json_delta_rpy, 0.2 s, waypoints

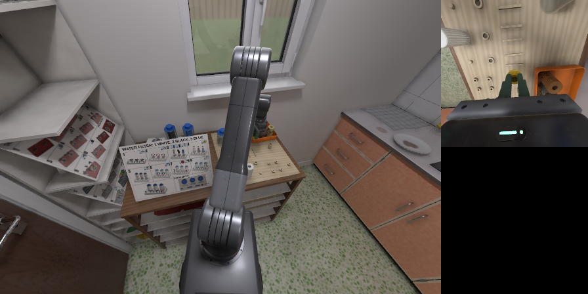R 603 -195 161, 0 0 -100, 97 26 0, 12. Base. Camera -87 1 777, 69 2 -72, 2 -100 0

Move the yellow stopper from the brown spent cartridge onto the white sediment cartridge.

{"arm": {"position": {"x": -100.7, "y": 27.7, "z": 10.0}, "rotation": {"roll": 0.0, "pitch": 0.2, "yaw": 0.6}, "grip": 0.00}, "base": {"forward": 0.2, "left": -0.4, "turn_left": 0.0}}
